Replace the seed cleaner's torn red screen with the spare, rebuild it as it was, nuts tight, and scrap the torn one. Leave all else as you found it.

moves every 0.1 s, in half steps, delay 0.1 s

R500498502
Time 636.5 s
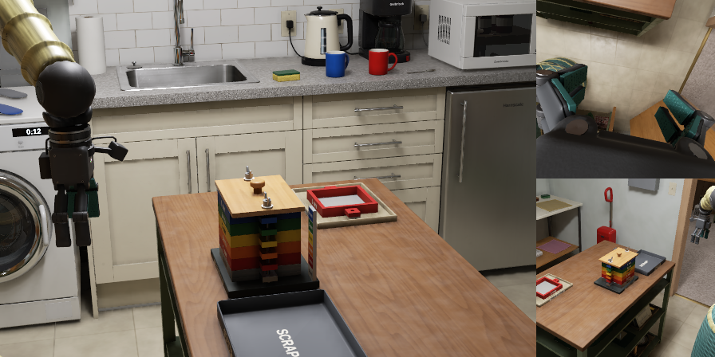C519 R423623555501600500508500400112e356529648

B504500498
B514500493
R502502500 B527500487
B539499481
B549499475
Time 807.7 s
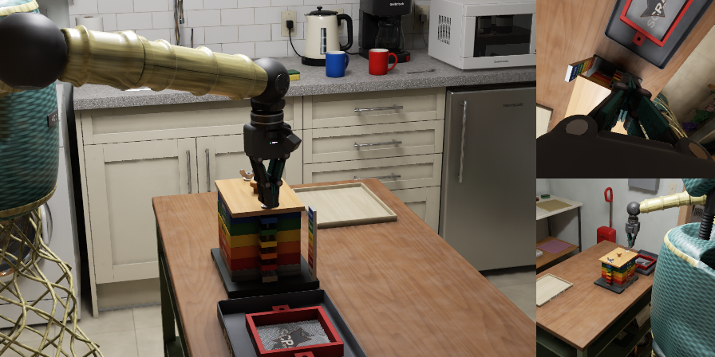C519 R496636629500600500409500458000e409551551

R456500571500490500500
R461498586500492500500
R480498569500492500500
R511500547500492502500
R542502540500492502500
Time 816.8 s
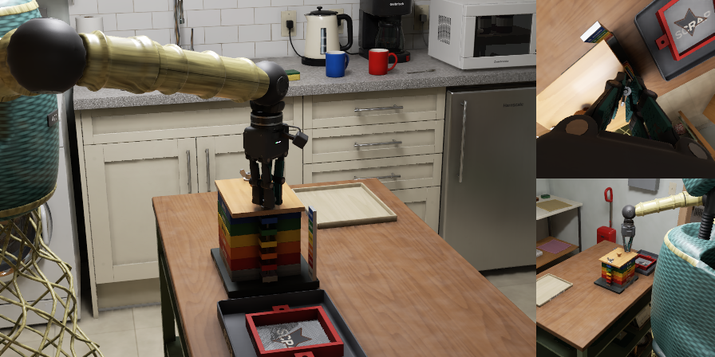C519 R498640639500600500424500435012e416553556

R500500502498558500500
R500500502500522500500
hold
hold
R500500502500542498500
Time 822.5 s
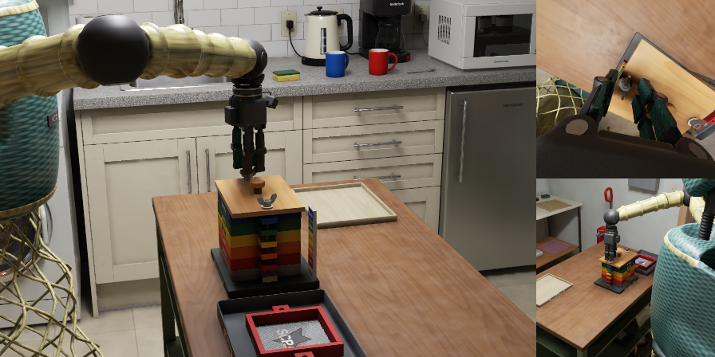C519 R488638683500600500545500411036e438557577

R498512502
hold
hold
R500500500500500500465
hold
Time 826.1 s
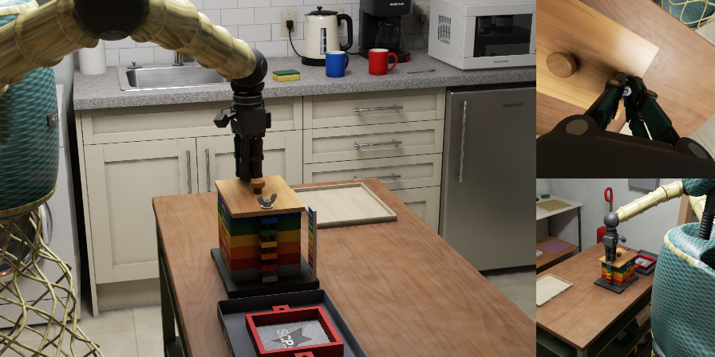C519 R488640684500600500463500593013e436538585

hold
hold
R500500500500508500532
hold
hold
hold
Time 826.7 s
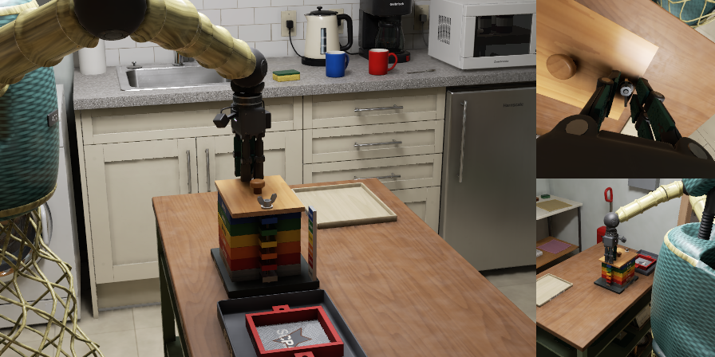C519 R488640683500600500466500594045e436538585

R500496502
R500484502
R498468500500500500504
R494442498500496500500
R488420499500488500519
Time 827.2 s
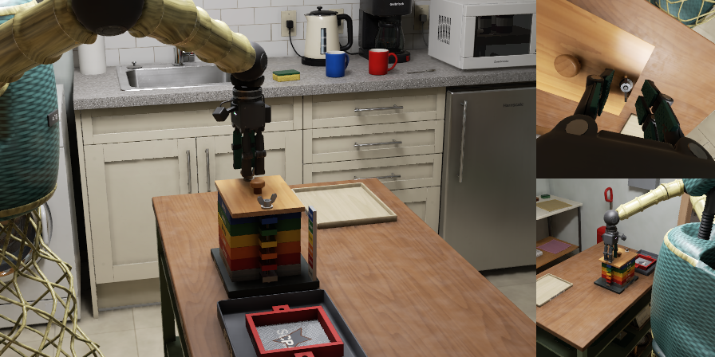C519 R487633683500600500466500594049e434535584

R468414494500470500500e464474472
R445422489500448500535e460484462
R425434482500428502500e455492452
R413448481500418502531e455498450
R425464484500430502500e464504458
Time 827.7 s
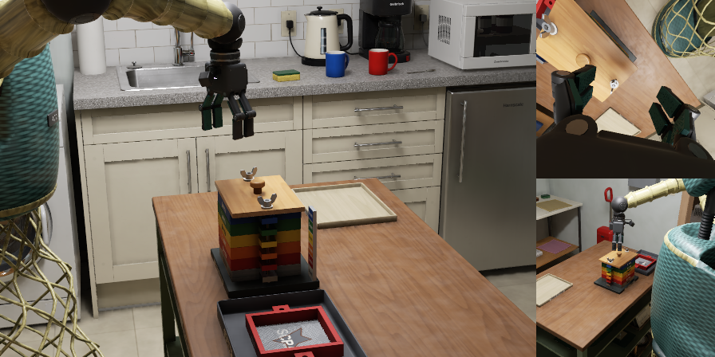C519 R472614680501600500424500565106e422530573

R445476489498450502507e474504471
R470488494498470502500
R484494499500484502500
hold
R498500500500498500500
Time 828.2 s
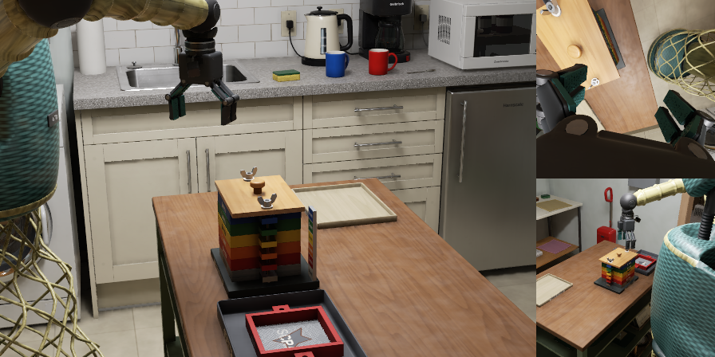C519 R463610678500600500409500542112e418531569

hold
hold
hold
hold
hold
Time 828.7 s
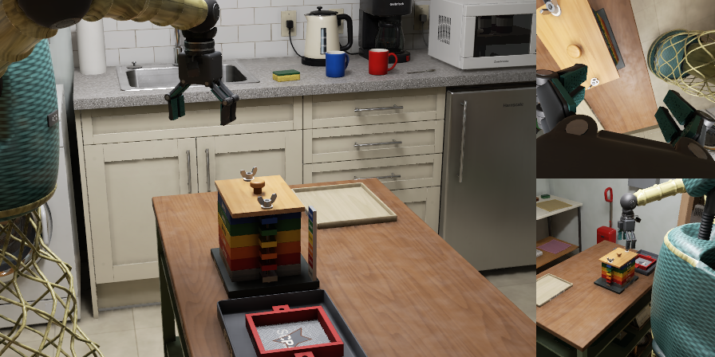C519 R463610678500600500409500542112e418531569

hold
hold
hold
hold
hold
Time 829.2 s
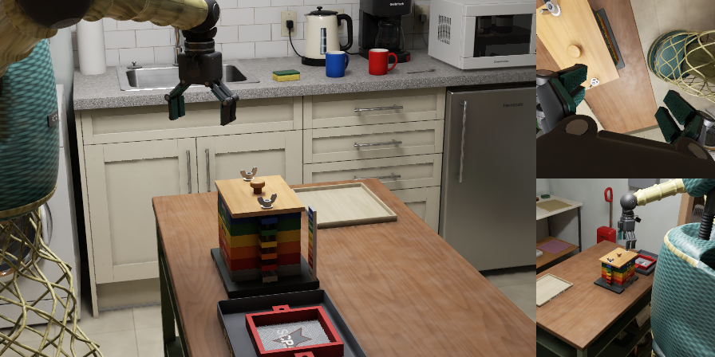C519 R464610678500600500409500542112e418531569

done
